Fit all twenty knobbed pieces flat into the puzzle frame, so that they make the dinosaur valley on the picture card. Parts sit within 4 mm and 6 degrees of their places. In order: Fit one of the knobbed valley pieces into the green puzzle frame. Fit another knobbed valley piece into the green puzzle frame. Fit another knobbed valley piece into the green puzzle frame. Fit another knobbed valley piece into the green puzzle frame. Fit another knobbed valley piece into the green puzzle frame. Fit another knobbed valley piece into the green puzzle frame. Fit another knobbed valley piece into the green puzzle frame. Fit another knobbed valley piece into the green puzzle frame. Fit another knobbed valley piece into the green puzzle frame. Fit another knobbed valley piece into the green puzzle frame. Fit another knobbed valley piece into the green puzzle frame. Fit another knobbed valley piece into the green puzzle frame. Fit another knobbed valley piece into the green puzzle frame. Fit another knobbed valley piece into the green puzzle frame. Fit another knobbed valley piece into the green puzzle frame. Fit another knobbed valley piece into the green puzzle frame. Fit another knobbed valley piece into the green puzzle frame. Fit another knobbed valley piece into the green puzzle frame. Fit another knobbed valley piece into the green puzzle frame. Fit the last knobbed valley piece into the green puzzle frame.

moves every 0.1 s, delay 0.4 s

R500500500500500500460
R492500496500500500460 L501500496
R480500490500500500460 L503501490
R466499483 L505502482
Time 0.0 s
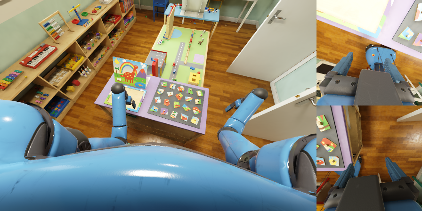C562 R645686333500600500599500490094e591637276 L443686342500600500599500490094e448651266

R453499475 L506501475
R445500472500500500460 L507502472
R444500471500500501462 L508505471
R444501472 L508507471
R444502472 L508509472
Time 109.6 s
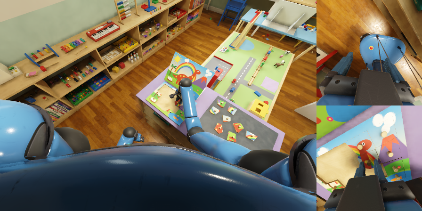C562 R545690357500600500557500418029e553644278 L459717285500600500599500490094e437641210

R563500490500479500500
R564500490499478499500
R564500490500478499500
R564500490500478499500
R564499490500478499500
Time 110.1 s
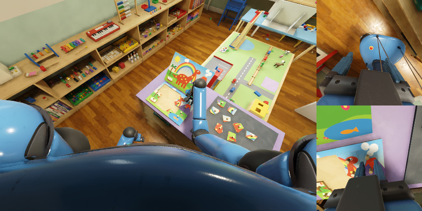C562 R568689353499600500577501437029e560645275 L459717285500600500599500490094e437641210

R564499490500478499500
R565500490500478499500
R565500490500478499500
R564499490500479499500
R562499490500479499500
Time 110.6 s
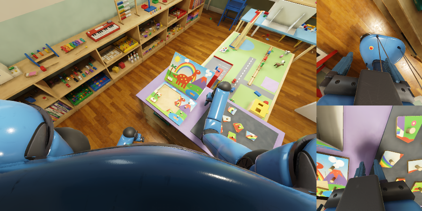C562 R604689347499600500597501474029e572643275 L459717285500600500599500490094e437641210

R552499492500482499500
R539499494500487499500
R525499497500492499500
R513499499500495499500
R505500499
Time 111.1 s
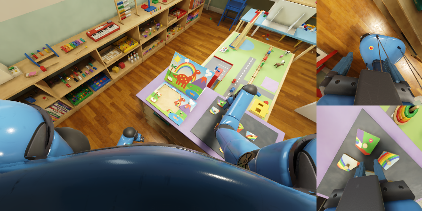C562 R639689341499600500599501516029e589636280 L459717285500600500599500490094e437641210

hold
hold
R500508501
R499516501
R499515500
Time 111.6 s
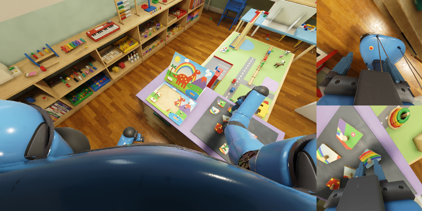C562 R652689340500600500595500531029e597631282 L459717285500600500599500490094e437641210

R500510500
R500505500
hold
hold
R500500500500500500472
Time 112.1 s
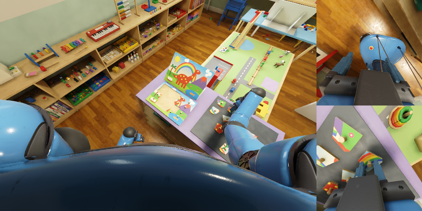C562 R652694340500600500595500530029e596631282 L459717285500600500599500490094e437641210

hold
hold
hold
hold
hold
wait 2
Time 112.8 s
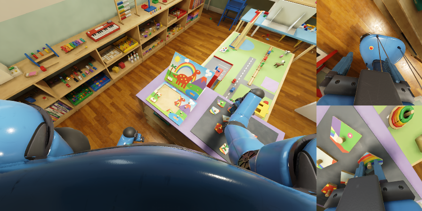C562 R652695340500600500595500530029e597631282 L459717285500600500599500490094e437641210

R500495500
R500488500
R497483500500501500500
R491482500500503500500
R481485500500507500500
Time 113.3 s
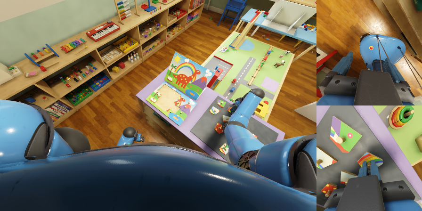C562 R652695340500600500595500530013e597631282 L459717285500600500599500490094e437641210

R469491499500512500500
R456496500500517501500
R444499501500522501500
R438500503499524500500
R437500504499524500500
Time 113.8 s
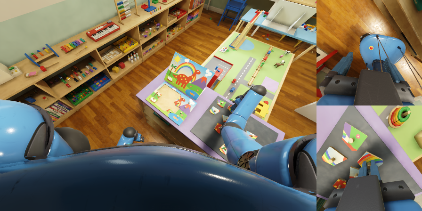C562 R646687340501600500597499522013e593634281 L459717285500600500599500490094e437641210

R437500506500525501500
R437501508501525501500
R438501511500525501500
R438500513500525501500
R439500517500524501500
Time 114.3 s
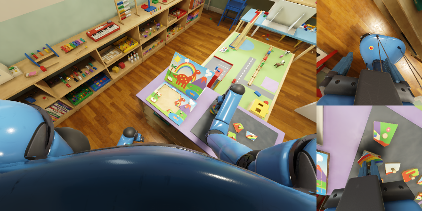C562 R614686341501600500598499480013e577643274 L459717285500600500599500490094e437641210

R440500520500524501500
R441500524500525501500
R443500529501525501500
R446500534501525501500
R449500539500524500500
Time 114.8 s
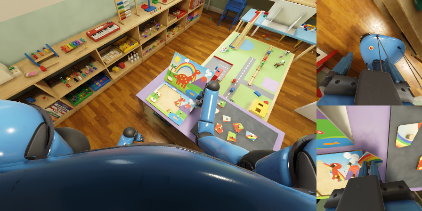C562 R579686348501600500577499437013e564646272 L459717285500600500599500490094e437641210

R456500539500522500500
R467499535501518501500
R479499527501514501500
R488499518501509500500
R494499511501505500500
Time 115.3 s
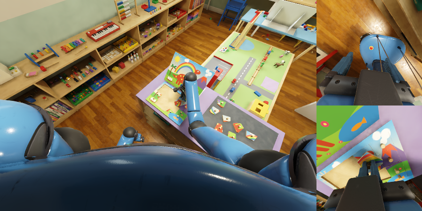C562 R550687366501600499540499408013e555640285 L459717285500600500599500490094e437641210

R497499506
hold
hold
hold
R500508500
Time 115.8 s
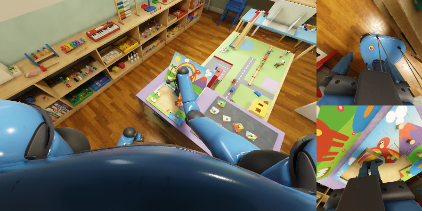C562 R541686376500600500521500402013e550632297 L459717285500600500599500490094e437641210

R500517500500501500500
R500517500
R500513501
R501510500
R503506499
R503504499
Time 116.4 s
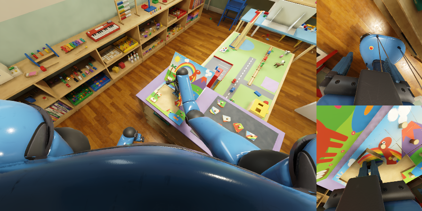C562 R541690377500600500521500402013e550631298 L459717285500600500599500490094e437641210

R502502499
hold
hold
hold
R500499500500500500516
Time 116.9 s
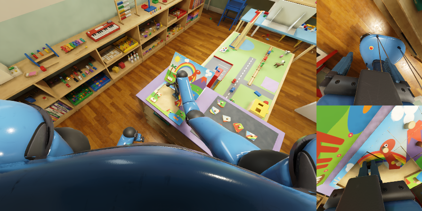C562 R541695377500600500521500402013e550631297 L459717285500600500599500490094e437641210

hold
hold
R500500500
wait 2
R500495500
R500487500
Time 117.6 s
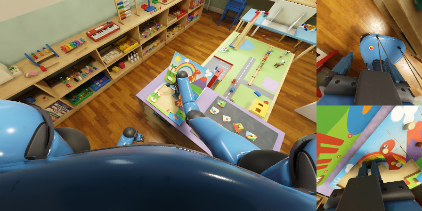C562 R542696377500600500521500402022e550632297 L459717285500600500599500490094e437641210

R502484497
R505485494
R513490487500499500500
R522496479
R531500470500499500500
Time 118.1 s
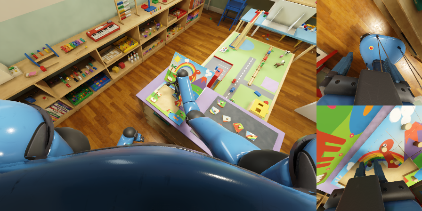C562 R542692377500600500521500402029e550632297 L459717285500600500599500490094e437641210

R538500463500498500500
R543500458499497500500
R544501457499497500500
R544501457
R544500457499498500500
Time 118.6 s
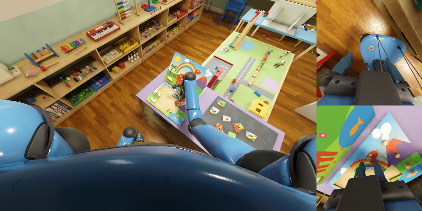C562 R553688365500600501523501403029e555639287 L459717285500600500599500490094e437641210

R544500457499497499500
R544501457
R544501457500498500500
R544500457500497500500
R544500458499498499500
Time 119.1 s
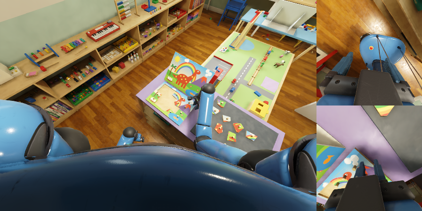C562 R578688342499600500527500404029e562648267 L459717285500600500599500490094e437641210

R545501458499498499500
R545501457499498499500
R545500457499498499500
R545500457499498499500
R545500457500497499500
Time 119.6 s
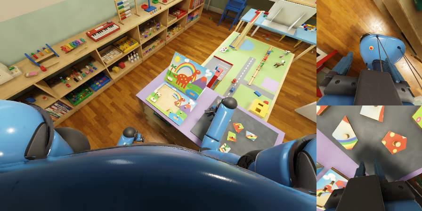C562 R602688318499600501531501405029e563651252 L459717285500600500599500490094e437641210

R540500461
R532500470499499499500
R523500479499499499500
R514500488499499500500
R507500494
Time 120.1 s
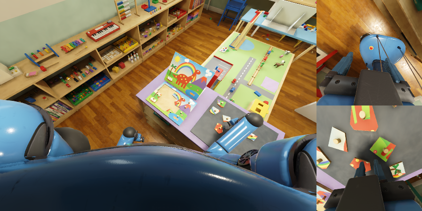C562 R626688294500600501536501407029e565651247 L459717285500600500599500490094e437641210

R503500498
hold
hold
hold
R500509500
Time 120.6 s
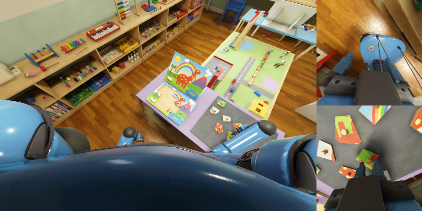C562 R635689286499600500537500407029e568651247 L459717285500600500599500490094e437641210

R499517500
R499515500
R500510500
R500505500
R499502500
hold
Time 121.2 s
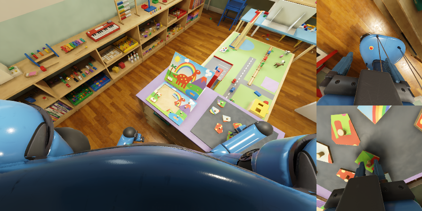C562 R635693286500600500537500407029e568651247 L459717285500600500599500490094e437641210

hold
R500499500500500500472
hold
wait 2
R500500500
hold
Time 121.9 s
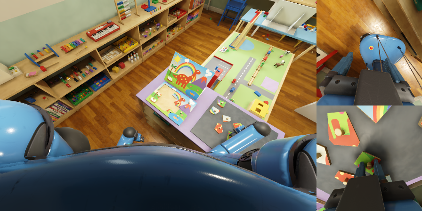C562 R635695286500600500537500407029e567651247 L459717285500600500599500490094e437641210

R500499500
R500492500
R499485500
R496482502500498500500
R490483506500497500500
R479488512500494500500
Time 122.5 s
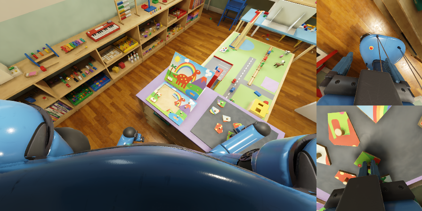C562 R635695286500600500537500407013e567651247 L459717285500600500599500490094e437641210

R467493517500490500500
R457497523500487500500
R450499528500485500500
R446500529500484501500
R446501529501484501500
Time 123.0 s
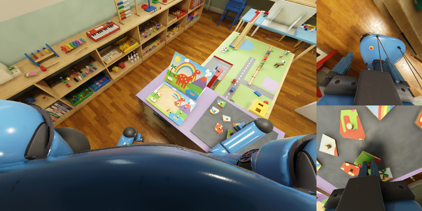C562 R630687289500600500542500409013e566651247 L459717285500600500599500490094e437641210

R446501529501484501500
R446500529501484501500
R446500529500484501500
R446500530500484501500
R445500530501483501500
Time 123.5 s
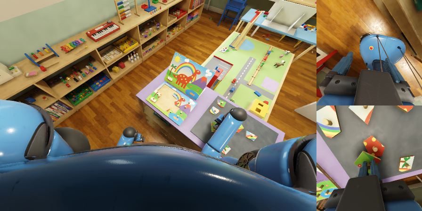C562 R602686304501600499566499425013e558652242 L459717285500600500599500490094e437641210

R445500530501483501500
R446499530500484501500
R446499530500484501500
R446500530500484501500
R446500531500484501500
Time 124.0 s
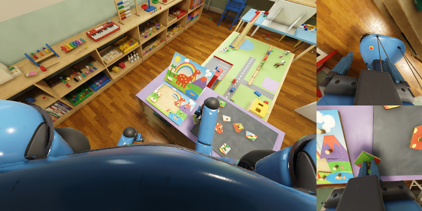C562 R572686320501600500586499449013e557652245 L459717285500600500599500490094e437641210

R446500531501484501500
R445499530501484501500
R445499530500483501500
R447499530500484501500
R455499526501487501500
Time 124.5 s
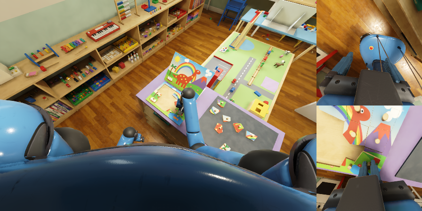C562 R542687336501600499597499477013e553650260 L459717285500600500599500490094e437641210

R465499520501489501500
R477499513500493501500
R486499508500496500500
R493500504
R497499502501499500500
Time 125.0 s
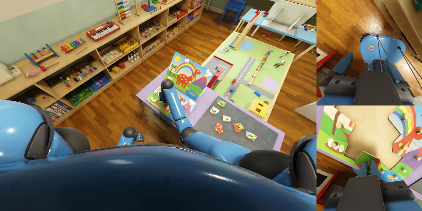C562 R513687351501600500600499507013e542642278 L459717285500600500599500490094e437641210

hold
hold
hold
R500509501
R500518501
